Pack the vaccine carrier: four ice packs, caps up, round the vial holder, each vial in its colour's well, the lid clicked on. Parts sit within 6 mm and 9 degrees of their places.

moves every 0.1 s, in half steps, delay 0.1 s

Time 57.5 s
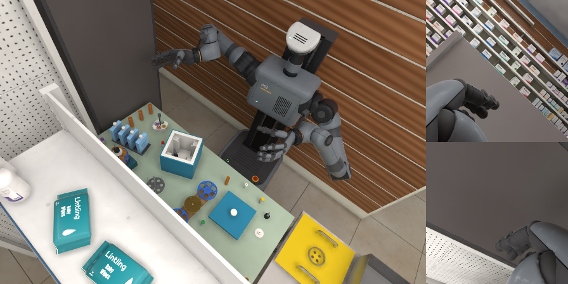C556 R470663456441502419422526557096t517487622i529606624m506607625r482607621e524689560 L564667370401502512513521597096t517513622i529394624m506393625r482393621e679732378

hold
R500496500 L500496500
R500486500e500488500 L500488500e500488500
R500474500e500472500 L500474500e502474502
R500464500e502462500 L500462502e502462502
R502454502e500456500 L500454502e498456498
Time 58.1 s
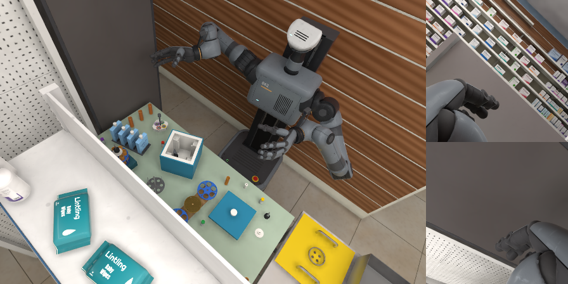C556 R470659456441502419422526557096t517487622i529606624m506607625r482607621e524686560 L563663370401502512513521597096t517513622i529394624m506393625r482393621e679729378

R500444500e496454496 L500446500e493450493
R500450500e496456498 L500450498e498454494
R500458500e500458500 L500458500e500458500
R500460500e502458500 L500460500e502460502
R500456500e500456500 L502456500e500456500
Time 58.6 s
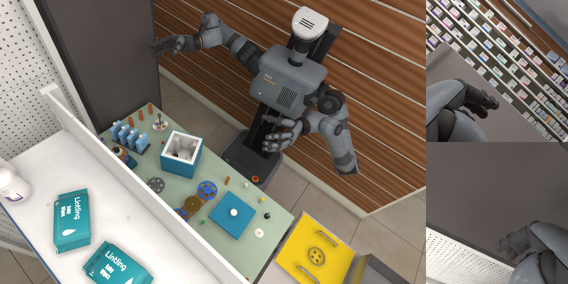C556 R470644456441502419422526557096t517487622i529606624m506607625r482607621e524671559 L563649370401502513513521597096t517513622i529394624m506393625r482393621e678714377

R500460500e500458500 L500460500e502460500
R500462500e500462500 L500462500e500462500
R500462500e500462500 L500462500e500462500
R500462500e500462500 L500460500e500462500
R500462500e500460500 L500460500e500460502
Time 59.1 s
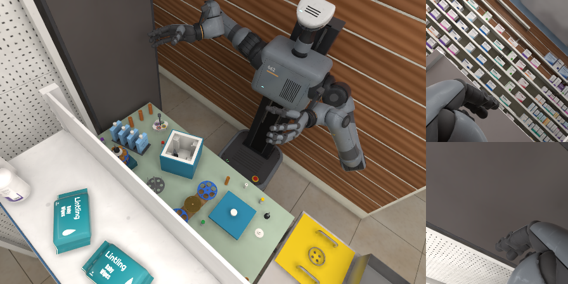C556 R470633456441502419422526557096t517487622i529606624m506607625r482607621e524660559 L563637370401502513513521597096t517513622i529394624m506393625r482393621e678703377

R500458500e500458500 L500458500e500458502
R502458500e500456500 L500458500e502458502
R502464500e504458502 L500466500e504462506
R500476500e504468504 L500476500e507472509
R500490500e502486502
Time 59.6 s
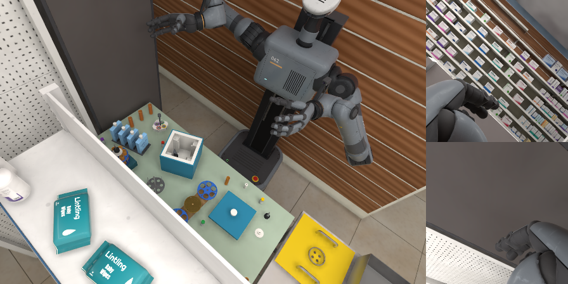C556 R470624456441502419422526557096t517487622i529606624m506607625r482607621e524651560 L563628370401502512513521597096t517513622i529394624m506393625r482393621e679694378

Re500498500
L500500500
hold
hold
hold
B500500508
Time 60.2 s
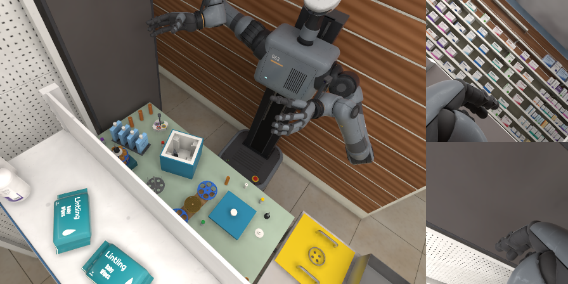C556 R470624456441502419422526557096t517487622i529606624m506607625r482607621e524649560 L563628370401502513513521597096t517513622i529394624m506393625r482393621e679693378

R500498500 B500500524
R500498498 B500500544
R502498496 L504500498 B500500556
L506500498 B500500557
B500500547
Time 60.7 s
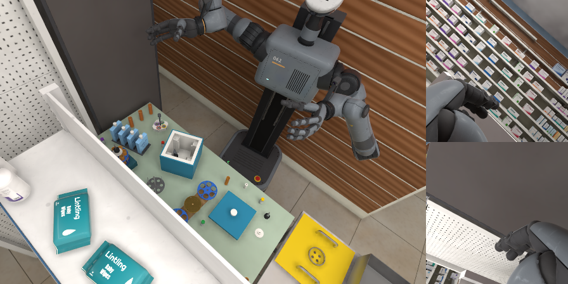C556 R473623440451502413416526548096t517487622i529606623m506607625r482607621e516649549 L576628365400502502502521598096t517513622i529394624m506393625r482393621e690693386

B500500531
L496498502 B500500512
R496500504
hold
hold
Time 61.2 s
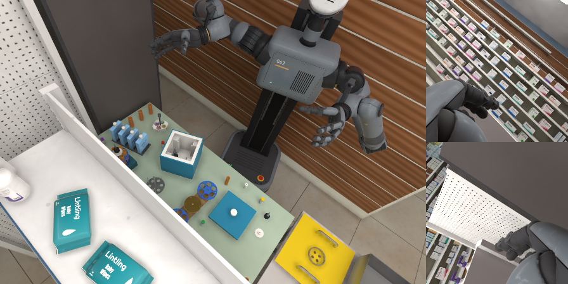C556 R478623425460502408412526539096t517487622i529606623m506607625r482607621e509649538 L588627361400502491492521597096t517513622i529394623m506393625r482393621e699693393

R502500500 L500500500
hold
hold
hold
R500500500
R504502496500498498500
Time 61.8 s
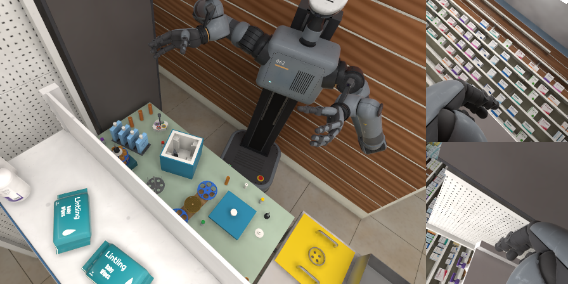C556 R478623426459502409412526540096t517487622i529606623m506607625r482607621e510649538 L587627361400502492492521598096t517513622i529394623m506393625r482393621e698693393

R509508489497494492500
R517514485495488488500
R522516480495484484500
R530520476492480479500e502502500
R538522469490476473500e502498500
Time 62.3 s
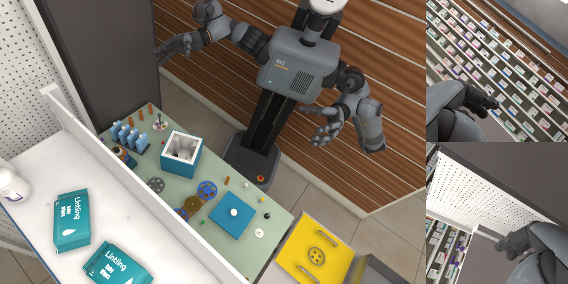C556 R482627421469502405412536530096t517487622i529606623m506607625r482607621e509650538 L587627361400502492492521597096t517513622i529394623m506393625r482393621e698693393

R545520466487474467500e500500496
R553518466485472461500e498506498
R562514467482470455500e498508500
R568506469478468450500e500508500
R570496472475468444500e500512500
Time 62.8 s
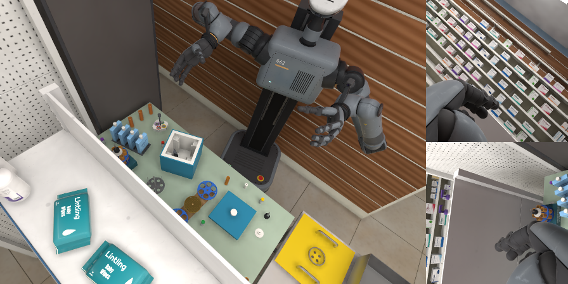C556 R500631411496492400431572497096t517487622i529606623m506607625r482607621e509651537 L587628361400502492492521597096t517513622i529394623m506393625r482393621e699693393

R570484474473468438500e500508498
R567470479468470430500e500508496
R559454485466474424500e498514498
R546442492465476418500e500512498
R528432498465478414500e500512498
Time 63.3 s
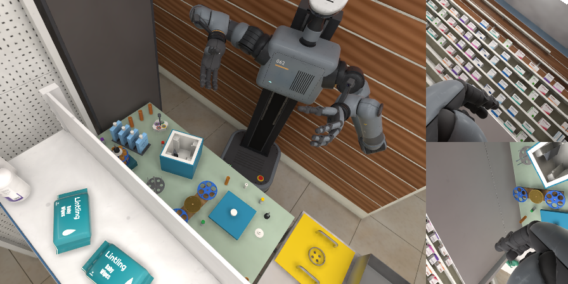C556 R516622406506464407486592463096t517487622i529606623m506607625r482607621e508653537 L587627361400502492492521597096t517513622i529394623m506393625r482393621e699693393

R504424502463482409500e500514500
R480420506462488405500e498516494
R452424508466492400500e498512496
R429436512468496396500e500514498
R405454512470502394500e498518494
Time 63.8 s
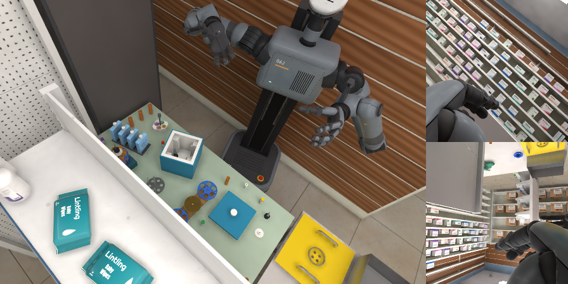C556 R507600408466444424567543439096t517487622i529606623m506607625r482607621e508656536 L587628361400502492492521598096t517513622i529394623m506393625r482393621e699693393

R387474513471506394500e497516492
R373498512475508392500
R366526511479512391500
R368554508483514393500e500514498
R376580508490516394500e497518492
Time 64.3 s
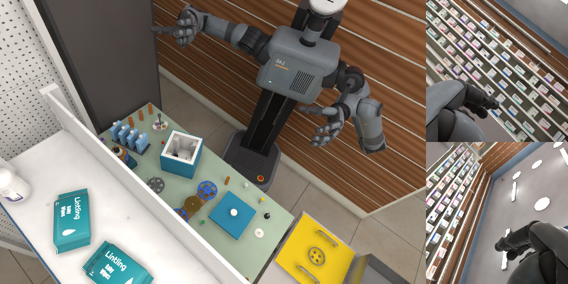C556 R475602412425483437565464433096t517487622i529606623m506607625r482607621e508658535 L587627361400502492492521597096t517513622i529394623m506393625r482393621e699693393

R390604507494518398500e497514492
R408622505498520402500e500512498
R426632508502518404500e500510498
R448638508505518407500e500512498
R469640509509518413500e498508496
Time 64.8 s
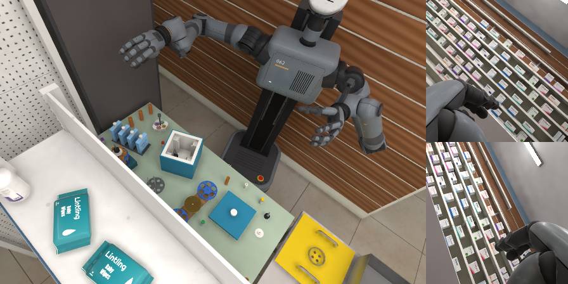C556 R449640414437559450491430429096t517487622i529606623m506607625r482607621e507662533 L587628361400502492492521597096t517513622i529394623m506393625r482393621e699693393

R487634511512516421500e498506494
R503628512512514427500e500506498
R513622517515514433500e500508496
R520618526521514438500e500510496
R523608532524512448500e502514496
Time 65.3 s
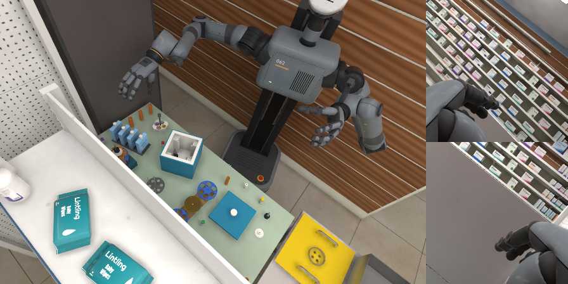C556 R452676419485593466443464426096t517487622i529606623m506607625r482607621e507665533 L587628361400502492492521597096t517513622i529394623m506393625r482393621e699693393

R521592532523510458500e504516500
R520576530521508466500e502514498
R520560526518506472500e502512498
R518544521514504479500e502510498
R513530515511502485500e500504498
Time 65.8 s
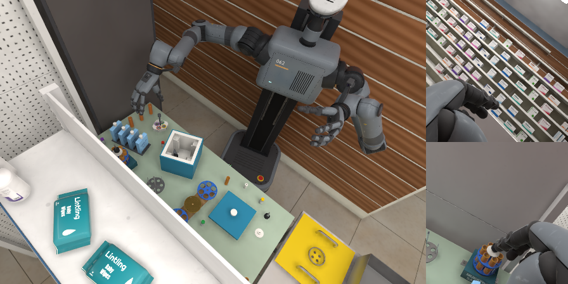C556 R459696427513598483431497427096t517487622i529606623m506607625r482607621e508669532 L587627361400502492492521597096t517513622i529394623m506393625r482393621e698693393

R509516509505502492500e500504498
R504506504
hold
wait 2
Rm500496500
Rm500476498r501485502
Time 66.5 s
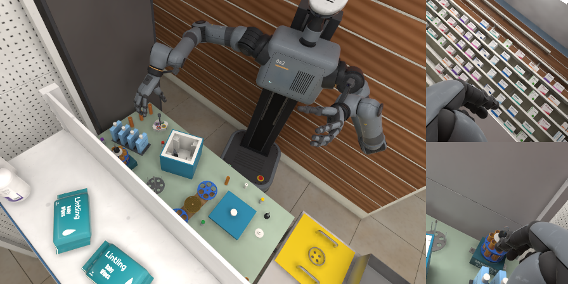C556 R460698428517598486431501428096t517487622i529606623m506607625r482607621e508670532 L587627361400502492492521597096t517513622i529394623m506393625r482393621e698693393

Rm500449481r504457493
Ri500499500m500444457r505437466
Rm500463456r503450448
Rm500486472r501476454
Rm500497491
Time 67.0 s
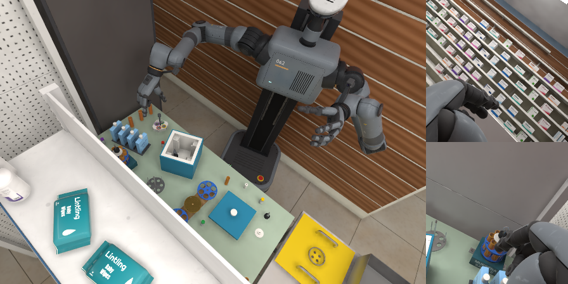C556 R460698428517598486431501428072t517487622i529605624m506547588r487544592e508670532 L587627361400502492492521597096t517513622i529394623m506393625r482393621e698693393

Rm500499495r500500492
R498500500t500501500i500496501r500500497
R487508493t500507502i499488502
R475520484t500512502i498484501
R462536473502498500500t500514501i499486500
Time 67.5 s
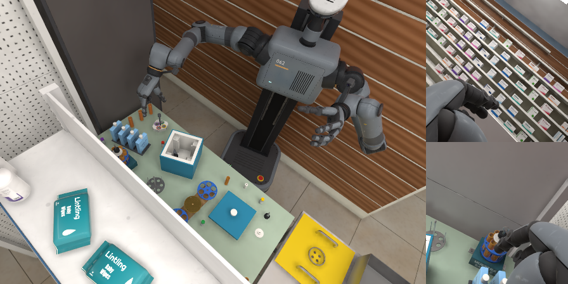C556 R459699427517598486431501428068t517488622i529601625m506544575r487540567e508669531 L587627361400502492492521597096t517513622i529394623m506393625r482393621e698693393

R451548464i499489500
R447558460500496504500t500506500i499489500
R449564460498492506500i499487500
R459570467498492506500t500503498i500494500
R474574478500492506500t500508499i500495500
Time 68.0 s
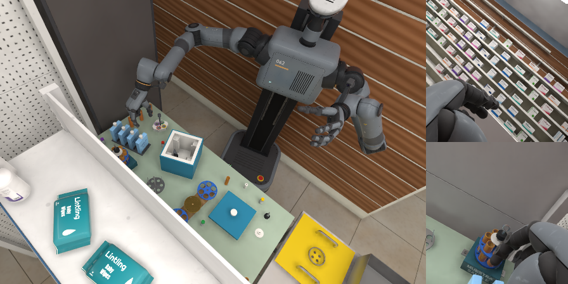C556 R446715417516598487434501425041t517503624i526577625m506544575r487540567e499670518 L587628361400502492492521597096t517513622i529394623m506393625r482393621e698693393

R487564489500494504500t500511500
R496548496t500511500
R500528500498498502500t500501500i500497500
Rt500503500i500494499m500500498r500500498
Ri500501500m500499500r500500501
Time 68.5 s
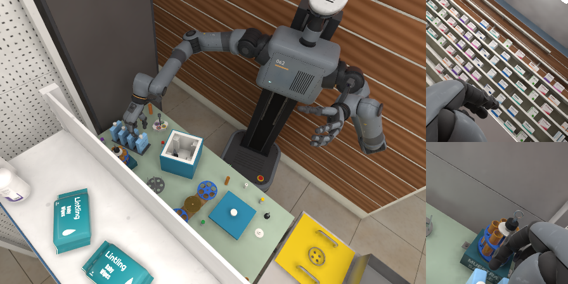C556 R443728415514598488437499422028t517514624i526574625m506544575r487540567e499674516 L587627361400502492492521597096t517513622i529394623m506393625r482393621e698693393

Rt500504500i500502500r500500501
Rt500502500i500499500r500500501
R500508494i500499500
R499518488t500505500i500496500
R501524490i500496500
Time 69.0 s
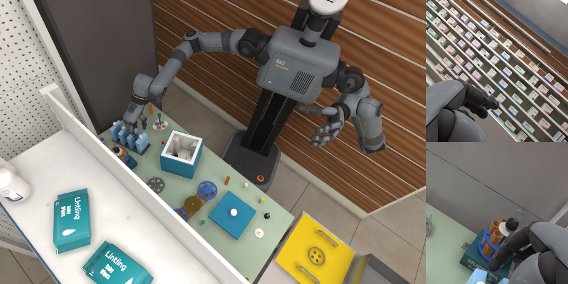C556 R443729414513598488438499422025t517516624i526572625m506543575r487540567e499675514 L587627361400502492492521597096t517513622i529394623m506393625r482393621e698693393

R500526496t500505500
R500520500t500505500i500496500
R500512502t500504500i500496500
Rt500504500i500496500
Rt500505500i500496500
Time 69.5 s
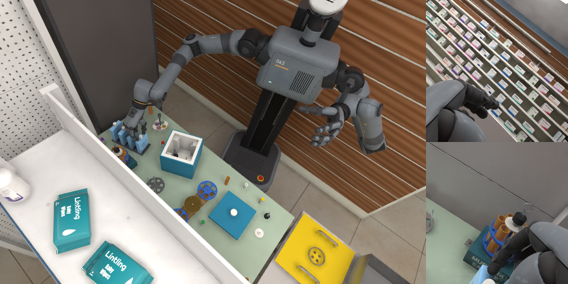C556 R443734413513598488438499422015t517523624i525566625m506543575r487540567e500677513 L587627361400502492492521597096t517513622i529394623m506393625r482393621e698693393

Rt500505500i500496500
Rt500505500i500496500
Rt500505500i500496500
Rt500505500i500496500
Rt500505500i500495500
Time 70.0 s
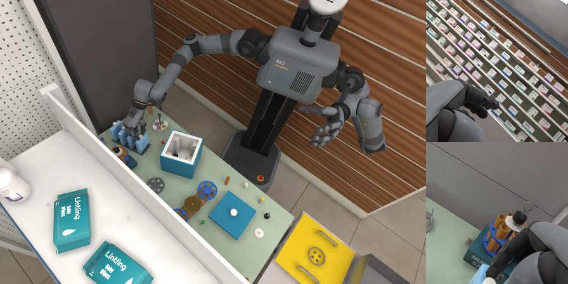C556 R443734413513598488438499422005t517530624i525560625m506543575r487540567e500677513 L587627361400502492492521597096t517513622i529394623m506393625r482393621e698693393

Rt500502499i500498499
Rt500505498i499495498m500500498r500500498
Rt500507497i499493497m500500497r500500497
Rt501508498
Rm500500497r500500497
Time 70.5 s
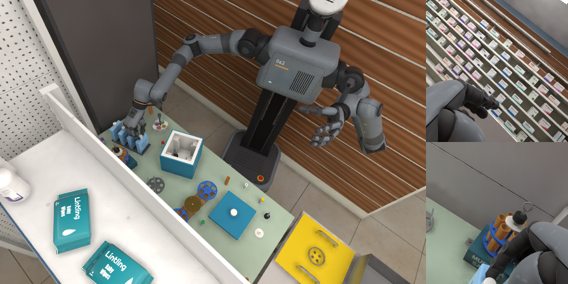C556 R443734413513598488438499422003t517532623i525559625m506543574r487540565e500677513 L587628361400502492492521598096t517513622i529394623m506393625r482393621e698693393

Rm500500497r500500497
Rm500500497
Rm500500497r500500497
hold
R500480500m500500497r500500497
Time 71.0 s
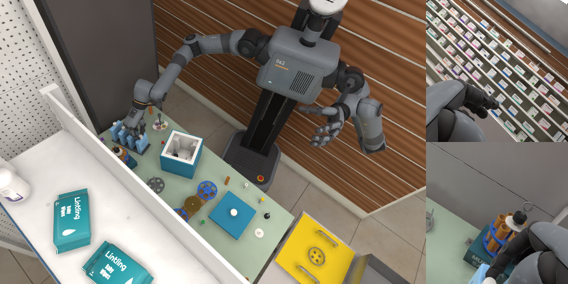C556 R443734413513598488438499422002t517532623i525559625m506543569r487540561e500677513 L587627361400502492492521597096t517513622i529394623m506393625r482393621e698693393

R502458500
R504440498500490500500
R508432497500478500500m500501498r500501499
R514432497500468500500
R522438498500464500500
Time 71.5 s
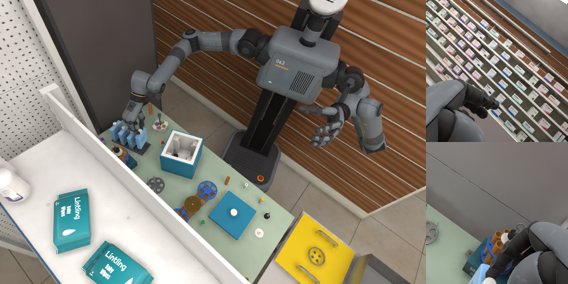C556 R444721413514598489446499416003t516532623i525559625m506544566r487541558e498672514 L587627361400502492492521597096t517513622i529394623m506393625r482393621e698693393

R528444498500462500500m500501499r500502499
R534448497500462498500
R538448499500462498500
R540452499502462500500
R542456499502462500500
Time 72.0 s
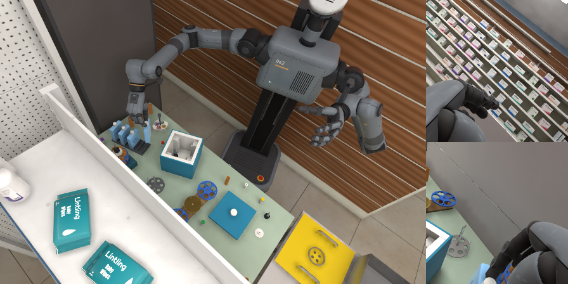C556 R454706413517598496483499401003t516532623i525559625m506545564r486543557e496666513 L587627361400502492492521597096t517513622i529394623m506393625r482393621e698693393

R544456499500464498500
R546458498500464498500
R548460496502462500500
R550460494502462500500
R550462494500462498500e491484483
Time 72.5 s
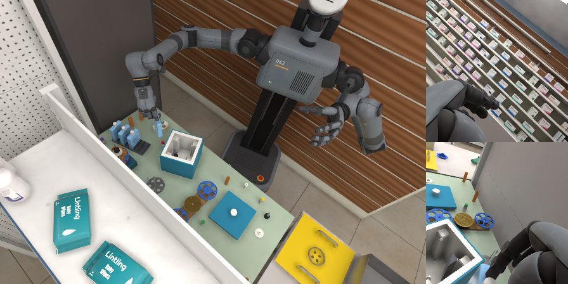C556 R465695412517599502515499401003t516532623i525559625m506545564r486543557e495664511 L587627361400502492492521597096t517513622i529394623m506393625r482393621e698693393

R550466494500462498500
R552466494502464498500
R554468494502464500500
R554470492500462500500
R555476490500462498500
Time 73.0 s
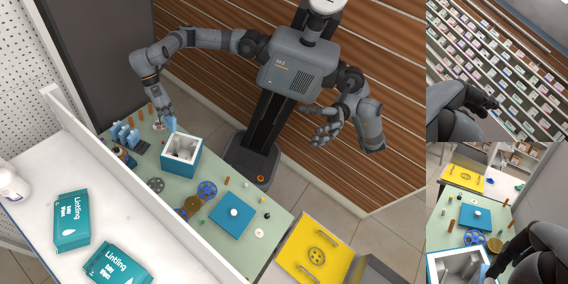C556 R479687410516598508549499413003t516532623i525559625m506545564r486543557e492661505 L587628361400502492492521597096t517513622i529394623m506393625r482393621e699693393

R557484489500464498500
R553504490500464500500t503507499i499493498
R547524490500462500500
R535542491502462498500
R521552492502464498500
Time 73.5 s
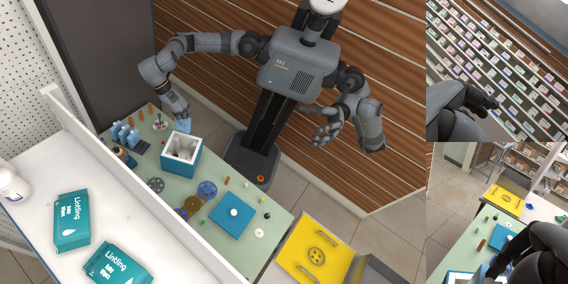C556 R494689408512598514579499439004t517532624i525559625m506545564r486543557e490665495 L587627361400502492492521597096t517513622i529394623m506393625r482393621e698693393

R510552495500472500500
R504544500500484500500
R502524500500492500500
R500508500
hold
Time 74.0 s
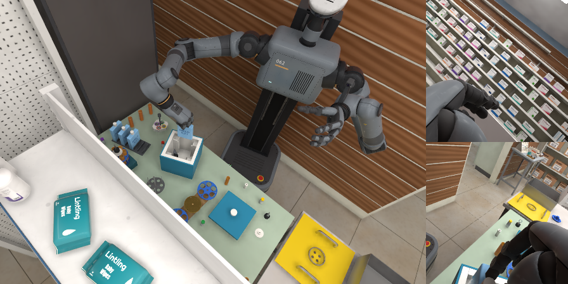C556 R496699407510598515587499451004t517532624i525559625m506545564r486543557e491669492 L587627361400502492492521597096t517513622i529394623m506393625r482393621e698693393

hold
R506504494
R509510487
R508516495
R504522506
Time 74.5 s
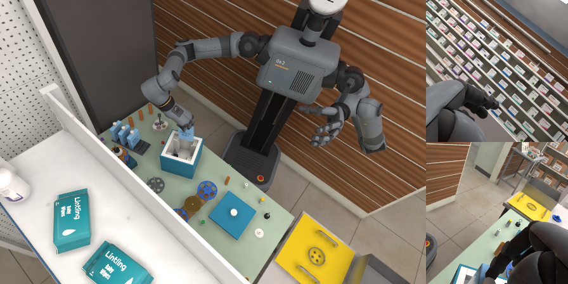C556 R497701405510598515587499451004t517532624i525559625m506545564r486543557e491670491 L587628361400502492492521598096t517513622i529394623m506393625r482393621e699693393

R503524508
R502520506
R502520502
R500518500
R500510500
